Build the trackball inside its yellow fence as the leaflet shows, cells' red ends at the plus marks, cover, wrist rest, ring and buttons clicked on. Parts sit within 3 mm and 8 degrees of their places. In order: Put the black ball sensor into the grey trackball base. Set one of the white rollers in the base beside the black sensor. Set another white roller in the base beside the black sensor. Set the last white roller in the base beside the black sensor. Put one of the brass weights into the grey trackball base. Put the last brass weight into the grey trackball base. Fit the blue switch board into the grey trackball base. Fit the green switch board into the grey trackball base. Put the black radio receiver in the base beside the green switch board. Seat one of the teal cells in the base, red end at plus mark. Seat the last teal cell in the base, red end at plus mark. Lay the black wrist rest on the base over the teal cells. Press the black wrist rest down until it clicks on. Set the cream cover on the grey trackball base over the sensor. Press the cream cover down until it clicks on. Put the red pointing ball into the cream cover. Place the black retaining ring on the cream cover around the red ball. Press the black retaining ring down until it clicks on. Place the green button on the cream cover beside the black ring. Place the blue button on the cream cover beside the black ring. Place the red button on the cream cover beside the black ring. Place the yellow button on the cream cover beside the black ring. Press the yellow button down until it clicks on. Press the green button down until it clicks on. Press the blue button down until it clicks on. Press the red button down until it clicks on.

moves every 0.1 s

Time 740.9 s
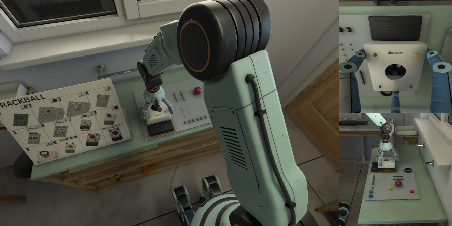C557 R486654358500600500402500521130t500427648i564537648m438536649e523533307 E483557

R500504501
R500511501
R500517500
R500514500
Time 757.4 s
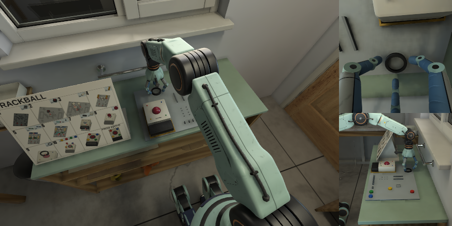C557 R483663400500600500404500527067t500458647i536521647m464521646e519569328 E483557

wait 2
R499501500
R499504499
R499507499
R500510500
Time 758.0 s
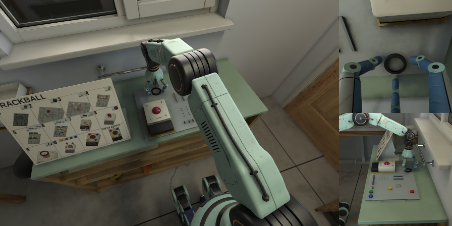C557 R482665400500600500404500527067t500458647i536521647m464521646e518569328 E483557

R500509500
R500506500
hold
hold
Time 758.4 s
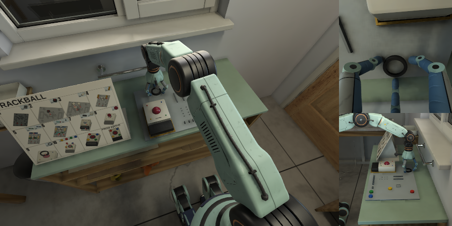C557 R482667400500600500404500527067t500458647i536521647m464521646e518571329 E483557

Rt500505500i496497500m504498500
R500500500
Rt500505500m504498500
Rt500505500i495498500m499500500
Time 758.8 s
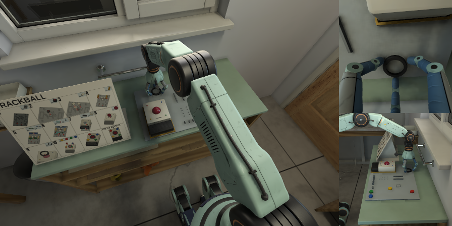C557 R482667400500600500404500527060t500463647i533519647m466520647e518571329 E483557

Rt500505500i495498500m499500500
Rt500505500i495498500
Rt500505500i495497500
Rt500505500i495497500
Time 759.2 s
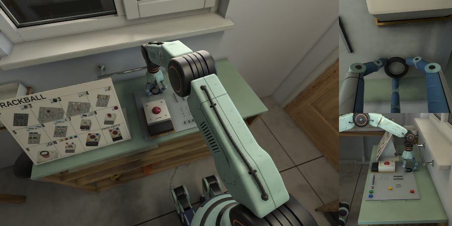C557 R482667400500600500404500527055t500469647i530518647m465520647e518571329 E483557

Rt500501500i495497500
Rt500502500i497498499m503499500
R501500500t500504498i493496497m507496498
R501495500t500505498
R500488499t500506498i493496498m507496499
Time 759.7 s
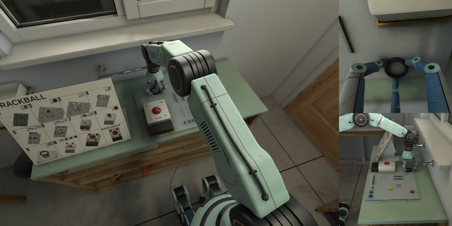C557 R482667400500600500404500527052t500470647i528517647m466519646e518570328 E483557

R500479493
R501472484t500505499
R502470470500499500500
R503473457500498500500
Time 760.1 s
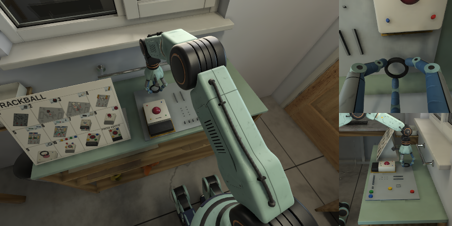C557 R483656392500600500404500527052t500470647i528517647m466519647e520556323 E483557

R503480450500497500500
R503486448499497500500
R504492448499498500500
R503498453499498499500
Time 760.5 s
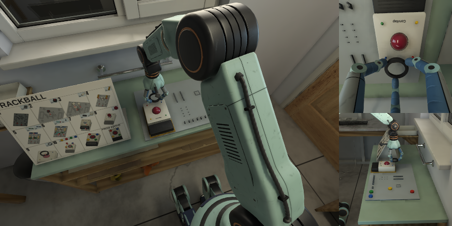C557 R485649370499600501403499523052t500470647i528517647m466519647e523536310 E483557

R502502466499498499500
R501505478
R501505490
R500505497
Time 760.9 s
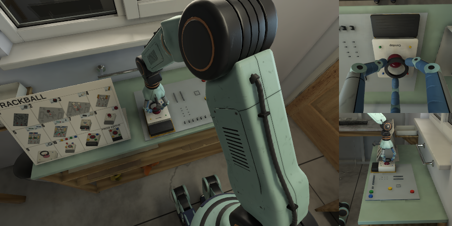C557 R486650359500600501402500521052t500470647i528517647m466519647e523531305 E483557

R500503500
hold
hold
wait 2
R502502498
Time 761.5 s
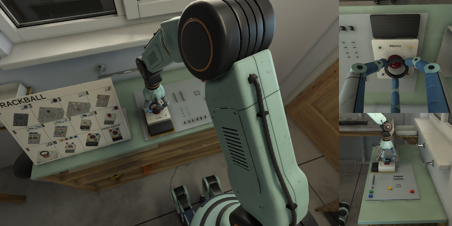C557 R486651359500600500402500521052t500470647i528517647m466519647e523532306 E483557

R504504497
R503508498
R501511500
R500510500
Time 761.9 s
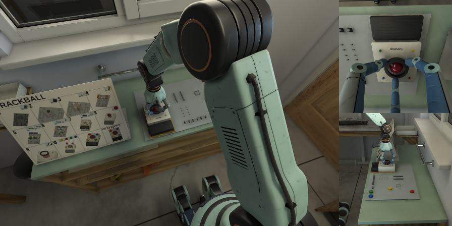C557 R487655359500600500402500521052t500470647i528517647m466519647e523533307 E483557

R500505500
R500502500
hold
hold
